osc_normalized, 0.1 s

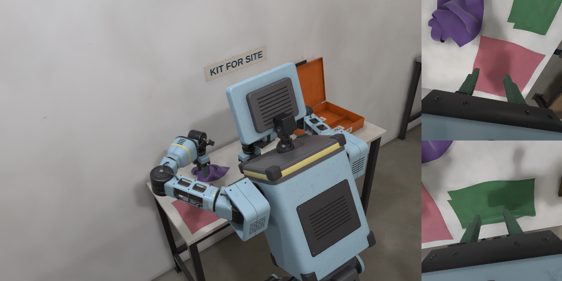R 437 -37 92, 0 -1 -100, 4 -100 1, 48. L 511 202 153, 1 2 -100, -100 -4 -1, 53. Base. Camera -688 669 1213, 75 -34 -56, -49 -86 -13

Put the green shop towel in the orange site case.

[-0.017, -0.002, -0.084, -0.001, 0.001, -0.010, 0.13, 0.000, 0.000, 0.000, 0.000, 0.000, 0.000, 0.04, 0.000, 0.000, 0.000]
